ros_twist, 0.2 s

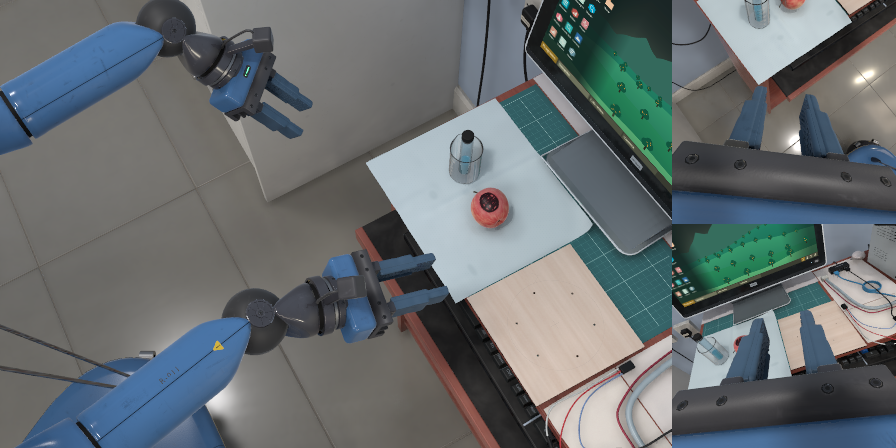R 616 -156 227, 95 -14 -29, -17 -98 -8, 34. L 591 166 188, 50 -45 -74, -71 -71 -5, 36. Camera 397 -495 1188, 15 43 -89, 88 -47 -8

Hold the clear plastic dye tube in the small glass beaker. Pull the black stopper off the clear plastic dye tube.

right_twist: {linear: {x: 0.072, y: 0.073, z: -0.027}, angular: {x: -0.13, y: -0.14, z: 0.70}}
right_gripper: {position: 0.034}
left_twist: {linear: {x: 0.037, y: -0.014, z: -0.018}, angular: {x: -0.22, y: -0.23, z: 0.04}}
left_gripper: {position: 0.036}
